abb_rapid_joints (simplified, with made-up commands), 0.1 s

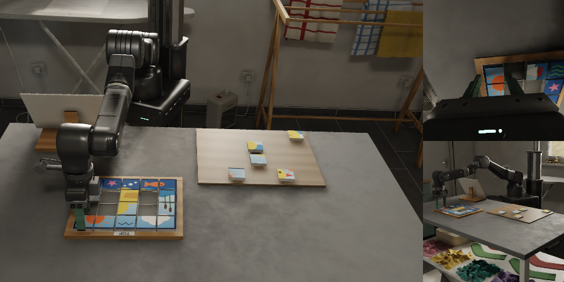R joints -20 74 20 0 86 87, 796 192 41, 0 0 -100, -93 -37 0, 55. Torso joints 456. Base. Camera 1543 732 862, -80 -24 -55, -32 94 6
MoveAbsJ [-19.5,74.3,19.7,0.0,86.1,87.5], v10, fine, tool0;
g_MoveTo 55.4;
Set_torso [455.8];
Set_base [0.0,0.0,0.0];

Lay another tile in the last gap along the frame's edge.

MoveAbsJ [-20.7,70.9,23.2,0.0,86.0,88.7], v150, fine, tool0;
Set_base [0.1,0.0,0.0];
